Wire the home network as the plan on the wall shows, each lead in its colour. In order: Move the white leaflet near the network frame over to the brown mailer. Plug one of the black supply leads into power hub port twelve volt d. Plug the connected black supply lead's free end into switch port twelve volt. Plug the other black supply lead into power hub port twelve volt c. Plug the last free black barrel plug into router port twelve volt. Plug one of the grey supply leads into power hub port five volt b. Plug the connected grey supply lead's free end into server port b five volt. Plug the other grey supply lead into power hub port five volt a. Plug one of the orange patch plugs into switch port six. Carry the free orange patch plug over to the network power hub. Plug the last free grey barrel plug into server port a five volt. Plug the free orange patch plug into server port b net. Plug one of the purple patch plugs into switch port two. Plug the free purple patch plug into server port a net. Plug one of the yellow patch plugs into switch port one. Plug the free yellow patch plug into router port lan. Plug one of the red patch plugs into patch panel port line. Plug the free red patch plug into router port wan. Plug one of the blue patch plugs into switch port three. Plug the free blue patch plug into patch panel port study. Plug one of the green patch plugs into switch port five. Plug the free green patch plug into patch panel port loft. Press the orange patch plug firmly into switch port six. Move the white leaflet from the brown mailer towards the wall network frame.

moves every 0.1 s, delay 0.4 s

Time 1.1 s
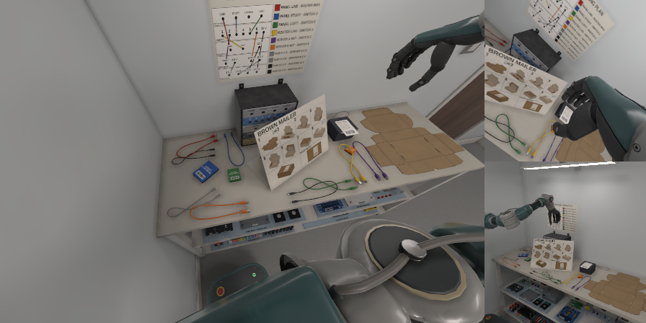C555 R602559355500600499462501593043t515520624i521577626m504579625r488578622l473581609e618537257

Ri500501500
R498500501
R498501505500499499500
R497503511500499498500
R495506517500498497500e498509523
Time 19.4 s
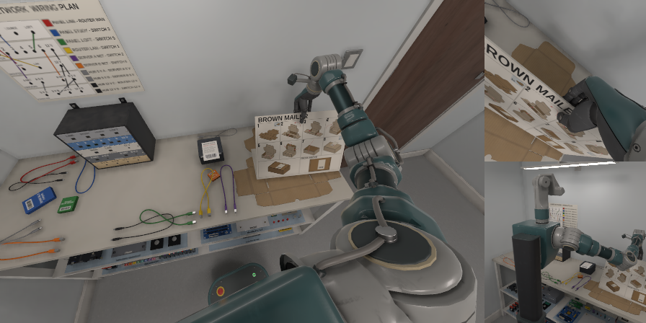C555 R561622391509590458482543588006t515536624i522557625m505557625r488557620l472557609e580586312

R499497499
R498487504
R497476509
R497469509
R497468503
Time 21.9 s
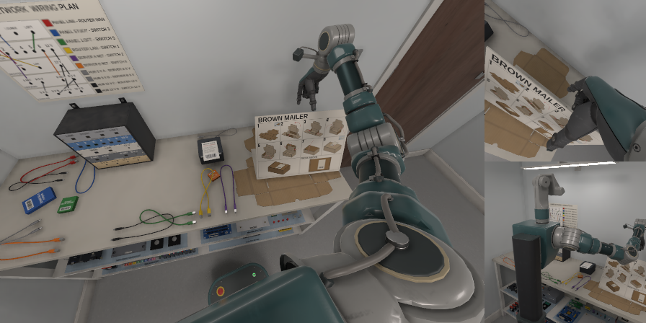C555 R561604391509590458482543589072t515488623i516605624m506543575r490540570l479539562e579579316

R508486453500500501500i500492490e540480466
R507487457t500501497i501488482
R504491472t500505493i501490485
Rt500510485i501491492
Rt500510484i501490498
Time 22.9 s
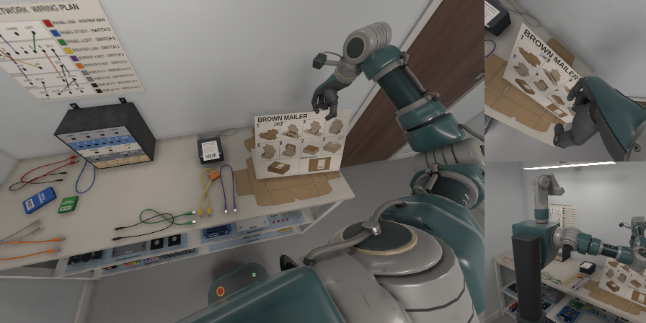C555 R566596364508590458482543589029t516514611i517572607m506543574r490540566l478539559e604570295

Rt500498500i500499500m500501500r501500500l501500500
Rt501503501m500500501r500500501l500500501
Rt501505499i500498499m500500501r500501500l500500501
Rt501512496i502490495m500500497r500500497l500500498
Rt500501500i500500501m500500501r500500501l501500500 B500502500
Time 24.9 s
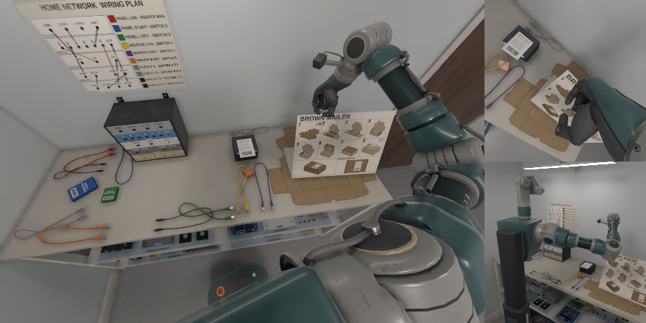C555 R566596363508590458482543589010t517529606i518565608m506543574r490540566l478539560e603570295

B521574515
B521574515
B521573516
B521571515
B520569515
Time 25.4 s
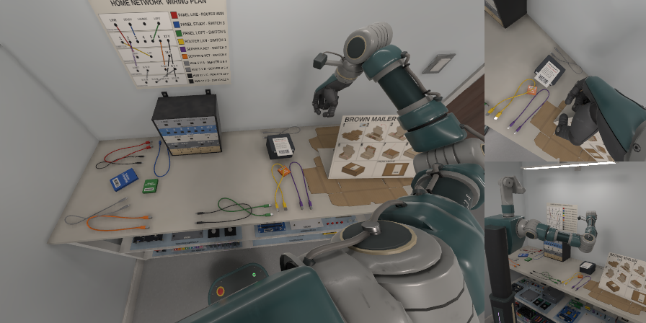C555 R566596363508590458482543589010t517529606i518565608m506543574r490540566l478539560e604570294

R500500499 B519566514
B518563513
B517558512
B516554511
B514548510
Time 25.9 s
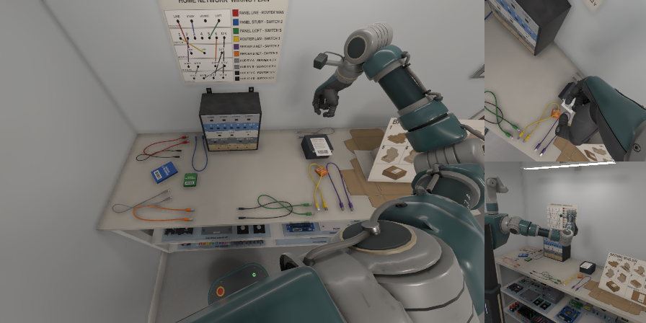C555 R567596363508590458482543589010t517529606i518565608m506543574r490540566l478539560e605570294

B513543509
B511537508
B509531507
B507524505
B505516503
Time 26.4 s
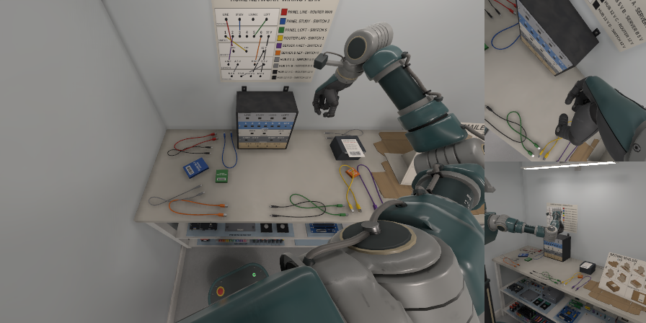C555 R567596364508590458482543589010t517529606i518565608m506543574r490540566l478539560e605570294

B503509502
hold
hold
hold
hold
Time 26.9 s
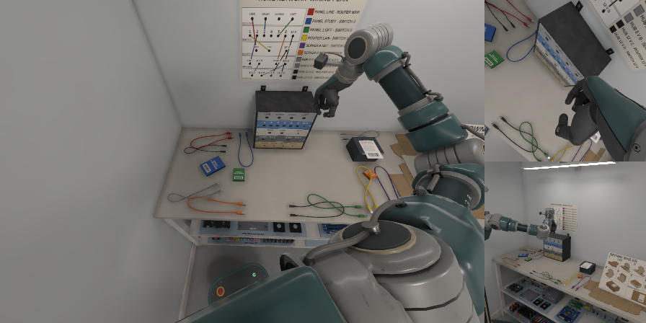C555 R567596364509590458482543589010t517529606i518565608m506543574r490540566l478539560e605570294

hold
R498500498
R500505498e500506500
R500513498e500514500
R500521499e500521500
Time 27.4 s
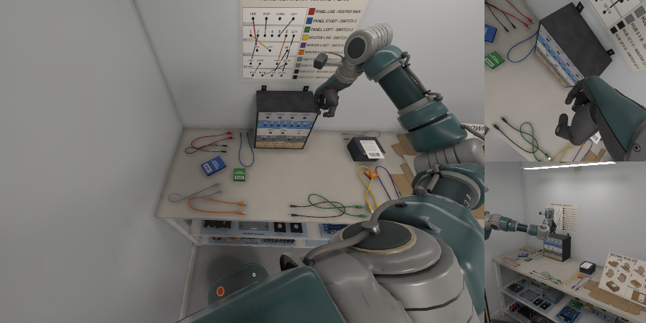C555 R566596364508590458482543589010t517529606i518565608m506543574r490540566l478539560e604570295

R499526499e501523499
R499527499e501524498
R499524498e501523499
R499521498e500523500
R500522498e500523500
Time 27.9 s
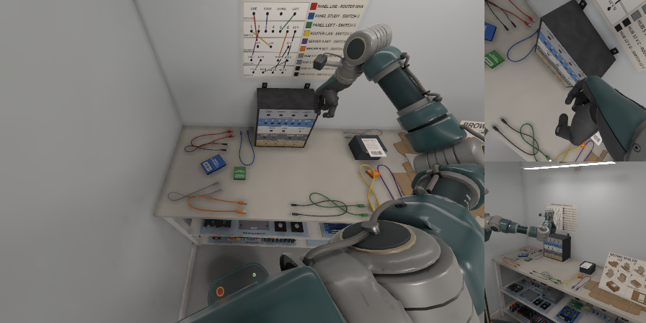C555 R567597364508590458482543589010t517529606i518565608m506543574r490540566l478539560e604570294

R500521498e500523500
R499521499e500523500
R499518499e499523501
R499513499e499519502
Re499511501
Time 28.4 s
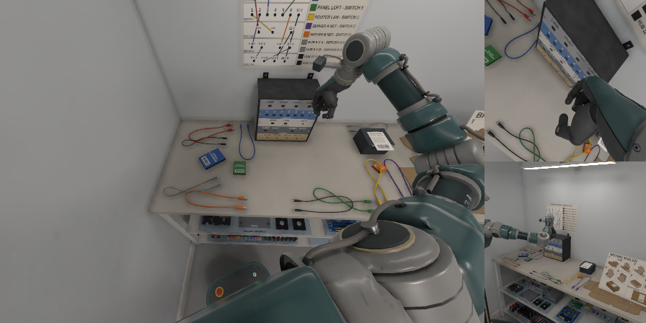C555 R567598364508590458482543589010t517529606i518565608m506543574r490540566l478539560e605570294

hold
hold
hold
hold
R487506496504502499500
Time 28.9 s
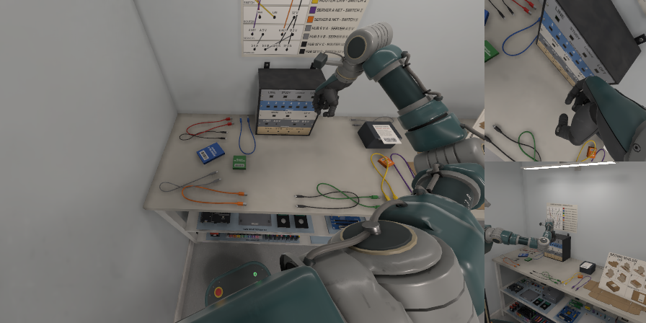C555 R567596364508590458482543589010t517529606i518565608m506543574r490540566l478539560e604570295

R473513493508504499500
R460520489512506498500
R454524489514508498500
R451527490515509497500
R450526493515509498500
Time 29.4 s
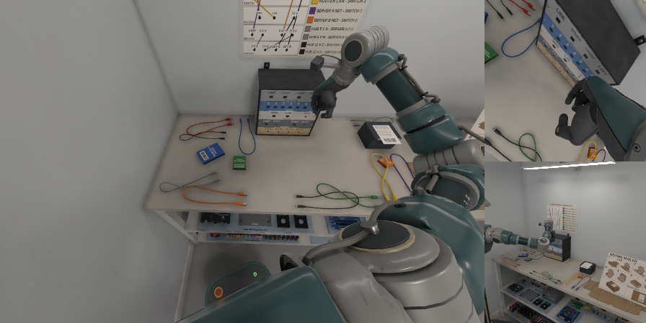C555 R563598363508592461484540590010t517529606i518565608m506543574r490540566l478539560e604570294

R448523499512507499500
R448520505508504500500
R448517513504501501500
R450516518
R453514522500499502500
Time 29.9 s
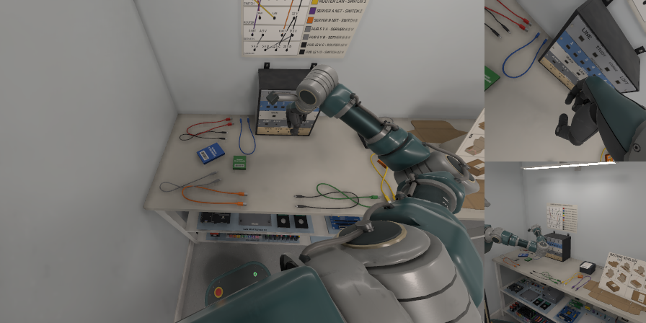C555 R540611360508598483498517599010t517529606i518565608m506543574r490540566l478539560e601580294

R456513524500499502500
R460513526
R463515527502501501500
R466516528503503500500
R469517529504504499500
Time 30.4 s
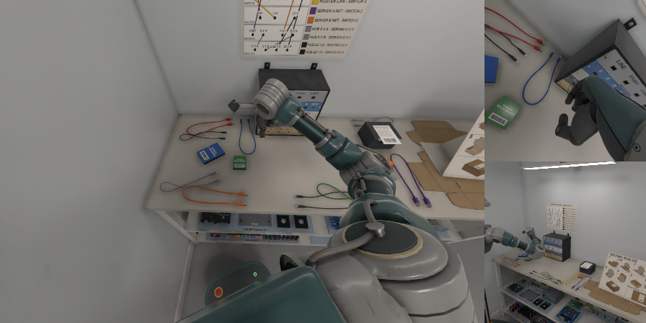C555 R515619369506599487499513599010t517529606i518565608m506543574r490540566l478539560e580595306

R471517530505505498500
R473518530505505498500
R474518529505504499500
R475518529505504499500
R476520527505504499500
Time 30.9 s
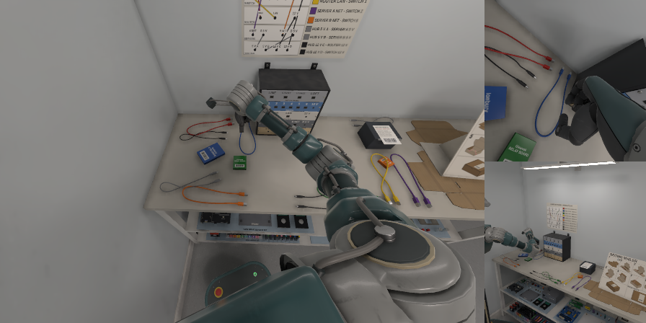C555 R497627384506599491503509600010t517529606i518565608m506543574r490540566l478539560e560599315

R479522524504504499500
R487525516
R494525508
R499523501
R500518499
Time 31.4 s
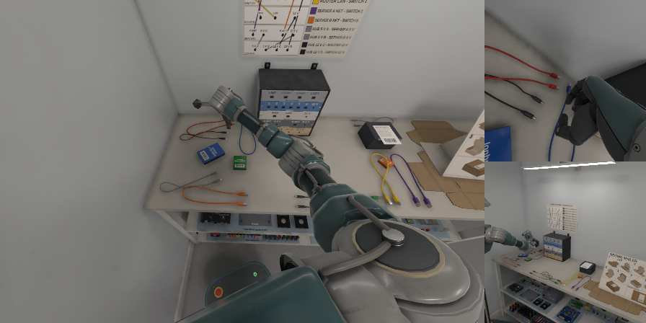C555 R484637399508600497511502599010t517529606i518565608m506543574r490540566l478539560e541598319

R500510499501500500500
R500503499
Re501497502
hold
hold
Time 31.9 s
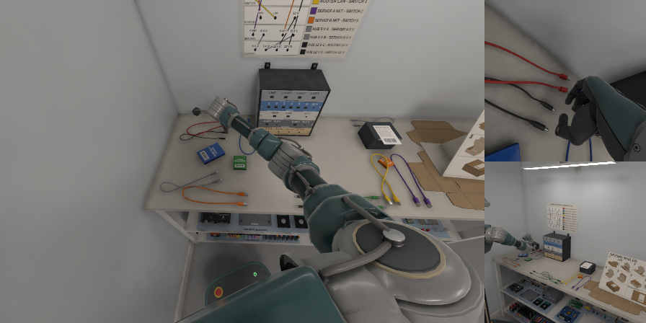C555 R482648403509600498512501599010t517529606i518565608m506543574r490540566l478539560e533599318

R494504501500499501500
R488509503500498502500
R484513505500497503500
R486514505501496503500
R492512503
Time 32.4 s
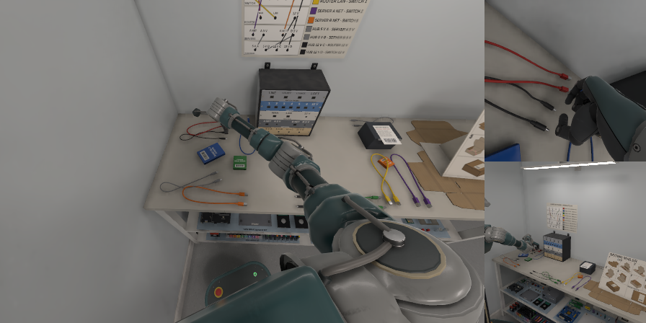C555 R482649403509600499512500599010t517529606i518565608m506543574r490540566l478539560e534599319

R497509502
R500507502
R500506503
R500505502
R500504501
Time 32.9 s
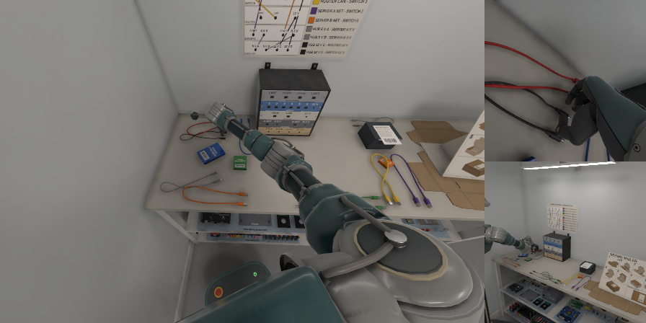C555 R476655406505600499507500600010t517529606i518565608m506543574r490540566l478539560e528598318

R500503499
Ri500501500
hold
hold
R500501499i499502501
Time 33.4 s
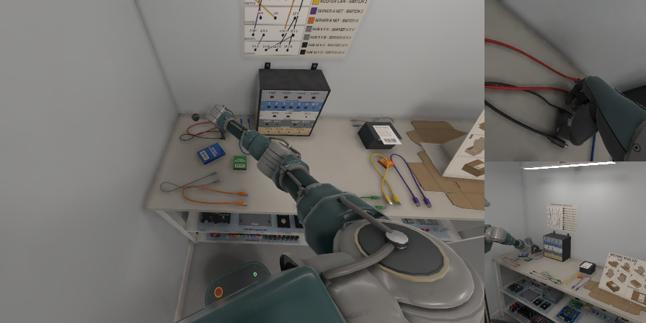C555 R476658408505600500507500600010t517529606i518564607m506543574r490540566l478539560e525598319

R500501501t501503500i500499501
Rt500505500i500496501
hold
R500501498t500503500i500496500
Rt500502500i500495500
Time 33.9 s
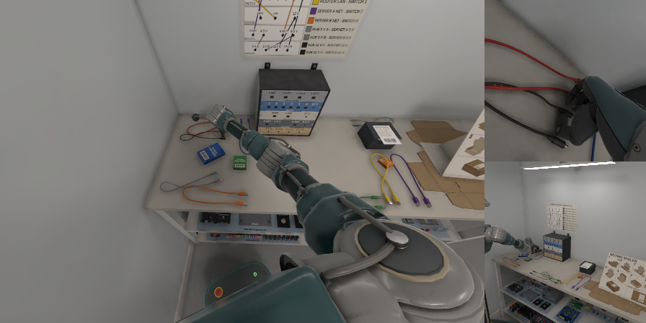C555 R476658408505600500507499600010t517529606i518564607m506543574r490540566l478539560e525598319

Rt500502500
Rt500502500i500496501
Rt500498500i500500501
Rt501501499i501498499l501500499
Rt501504497i501495497m500500497r500500497l501500497
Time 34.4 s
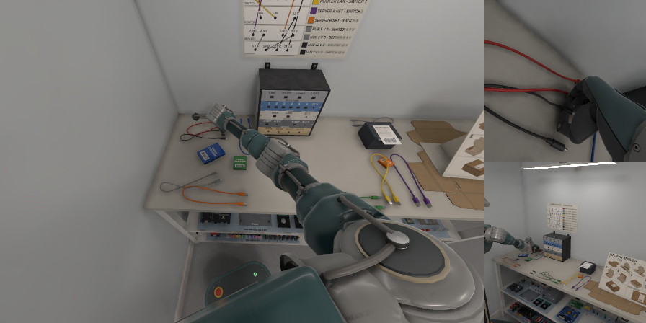C555 R476658409505600500507499600001t517535606i518558607m506543574r490540566l478539560e524597319

R500500497t501507496i501494496
R499495497m500500497r500500497l501500497
R500489497t500506498i501493498m500500497r500500497l501500498
R500483498i501493497m500500497l500500498
R501482498m500500497r500500497l500500498
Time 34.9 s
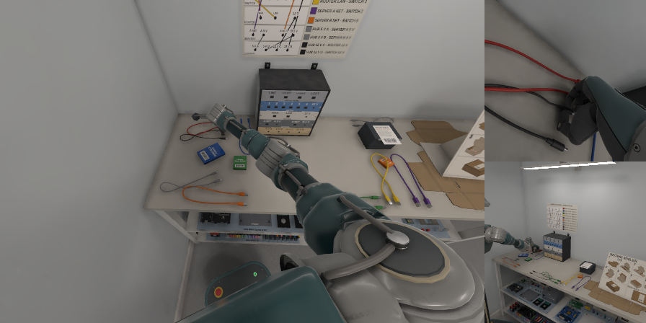C555 R476658409505600500507500600000t518536605i519556607m506543572r490540564l479539558e524597319

R501484499t501507497i502493496m500500497l500500498
R501488498m500500497r500501497l500501498
R500492498
Ri500492496m500501497r500501498l500501498
hold
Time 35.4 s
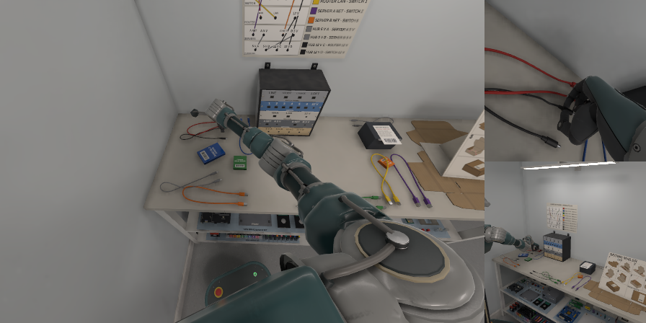C555 R476652408505600500507500600000t518536605i519556608m507544567r490540560l479539554e526597319

hold
Rm500501499r499501499l500501499
hold
R499499499
R499499500
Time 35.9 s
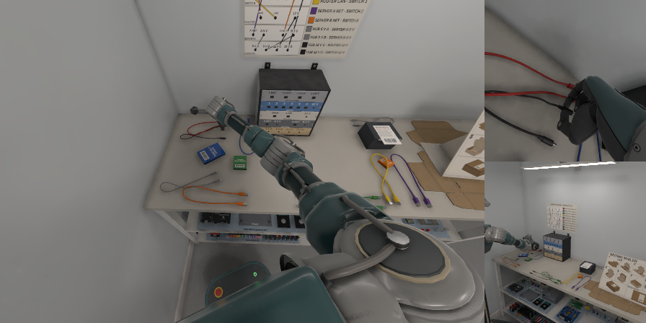C555 R476650408505600500507500600000t518536606i519555608m507544563r490541557l478541551e527596320

R500499500
R500499499
hold
hold
R504478495501497501500
R509457492502493502500e531498504
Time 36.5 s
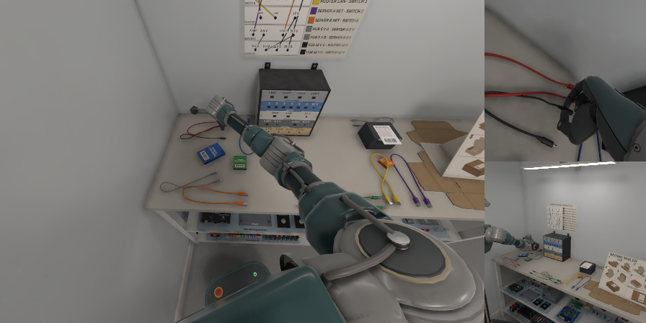C555 R476650409505600500507500600000t518536606i519555608m507545562r490542556l478542551e527596320

R513442490502491502500e537493506
R513441489502491502500
R512439489502491503500
R512440489501491503500
R513440489501490502500
R513439489502490502500t500506498i502492495r500501499
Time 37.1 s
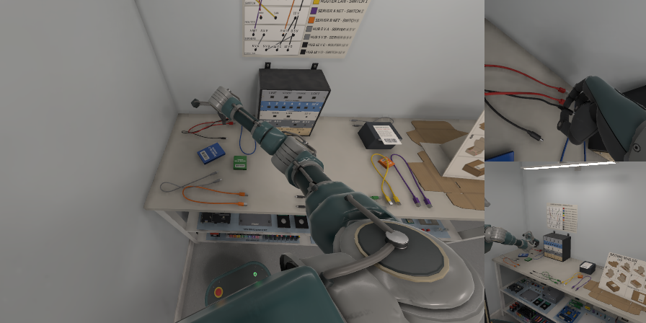C555 R479636406503600502500498600000t518536606i519555608m507545562r490542556l478542551e537595321

R512439488502491503500e519480506
R512440488501491503500e516477507
R512440488501491503500e513477507
R511440488501490504500e511478506
R510440488501490505500
